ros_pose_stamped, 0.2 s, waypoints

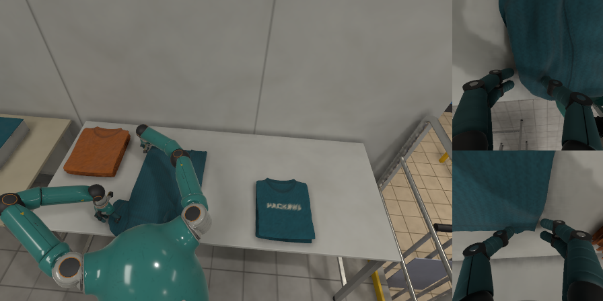R 768 -224 33, 34 -18 -92, 50 86 2, 42, tips 0 -30 145, 12 29 146, -12 29 146. L 392 101 27, 0 0 -100, -64 -77 1, 44, tips 0 31 145, 12 -30 147, -12 -30 147. Base. Camera -461 -50 1332, 59 -32 -74, -44 -90 4
right_pose: {position: {x: 0.7684, y: -0.2238, z: 0.0334}, orientation: {x: 0.257, y: 0.946, z: -0.043, w: 0.192}}
right_gripper: {position: 0.0419}
right_thumb: {thumb_x: 0.0000, thumb_y: -0.0303, thumb_z: 0.1453}
right_index: {index_x: 0.0115, index_y: 0.0287, index_z: 0.1464}
right_middle: {middle_x: -0.0115, middle_y: 0.0287, middle_z: 0.1462}
left_pose: {position: {x: 0.3921, y: 0.1007, z: 0.0266}, orientation: {x: 0.940, y: -0.341, z: -0.002, w: 0.003}}
left_gripper: {position: 0.0439}
left_thumb: {thumb_x: 0.0000, thumb_y: 0.0309, thumb_z: 0.1453}
left_index: {index_x: 0.0115, index_y: -0.0300, index_z: 0.1469}
left_middle: {middle_x: -0.0115, middle_y: -0.0302, middle_z: 0.1469}
base: {forward: 0.0000, left: 0.0000, turn_left: 0.000}

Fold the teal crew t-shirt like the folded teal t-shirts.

right_pose: {position: {x: 0.7687, y: -0.2237, z: 0.0315}, orientation: {x: 0.257, y: 0.946, z: -0.042, w: 0.192}}
right_gripper: {position: 0.0421}
right_thumb: {thumb_x: 0.0000, thumb_y: -0.0304, thumb_z: 0.1452}
right_index: {index_x: 0.0115, index_y: 0.0291, index_z: 0.1463}
right_middle: {middle_x: -0.0115, middle_y: 0.0288, middle_z: 0.1462}
left_pose: {position: {x: 0.3920, y: 0.0997, z: 0.0250}, orientation: {x: 0.940, y: -0.341, z: -0.001, w: 0.003}}
left_gripper: {position: 0.0438}
left_thumb: {thumb_x: 0.0000, thumb_y: 0.0304, thumb_z: 0.1453}
left_index: {index_x: 0.0115, index_y: -0.0302, index_z: 0.1468}
left_middle: {middle_x: -0.0115, middle_y: -0.0303, middle_z: 0.1468}
